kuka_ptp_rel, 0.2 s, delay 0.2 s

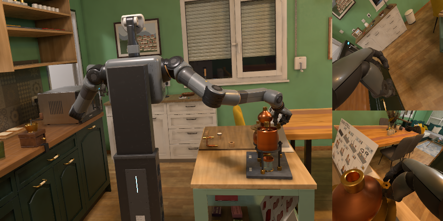R joints -50 40 48 93 75 -43 20, 175 -756 1006, 38 18 -91, 45 -89 0, 19, tips 17 29 124, 25 65 125, 6 64 125, -13 41 61. L joints 10 38 10 126 39 -97 13, 521 352 1168, 0 0 -100, -100 9 0, 17, tips 17 -23 108, 26 -69 109, 6 -44 75, -13 -40 67. Torso joints 810. Base. Camera -1575 -388 1464, 97 14 -20, 13 -99 -8

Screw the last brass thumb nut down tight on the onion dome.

R: PTP_REL {A1 2.18, A2 3.54, A3 1.62, A4 -5.94, A5 9.73, A6 -6.40, A7 -18.15}
R: GRIP(24.1)
R: SET_thumb({thumb_x 0.2, thumb_y -1.7, thumb_z -0.8})
R: SET_index({index_x 0.0, index_y 2.6, index_z -0.3})
R: SET_middle({middle_x 0.0, middle_y 2.6, middle_z 0.0})
L: PTP_REL {A1 -0.01, A2 0.00, A3 0.06, A4 -0.07, A5 0.04, A6 0.04, A7 -0.07}
